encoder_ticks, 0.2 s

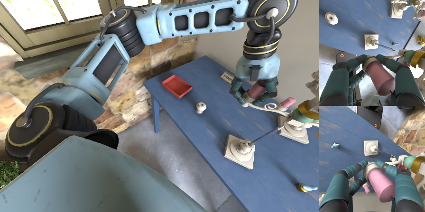R joints 111 57 -97 79 121 -96 -73, 508 -283 1140, -6 38 -92, -14 91 39, 16, tips 19 -15 130, 19 17 130, -19 17 130, -19 -16 130. L joints 100 26 -80 94 -76 82 -10, 465 -23 1140, 6 -37 -93, 14 -91 38, 18, tips 19 16 129, 19 -18 131, -19 -16 131, -19 15 130. Torso joints 731. Base. Camera 113 43 1421, 46 36 -81, 61 -79 0
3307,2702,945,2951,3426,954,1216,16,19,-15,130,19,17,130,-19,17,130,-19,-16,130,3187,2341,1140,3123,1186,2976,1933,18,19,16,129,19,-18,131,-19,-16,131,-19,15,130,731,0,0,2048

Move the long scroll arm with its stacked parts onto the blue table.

3313,2713,945,2968,3417,947,1217,1,18,12,115,19,-23,103,-19,-22,103,-19,23,102,3193,2335,1137,3132,1183,2980,1954,3,18,-10,116,20,24,102,-18,26,100,-18,-24,104,731,0,0,2048
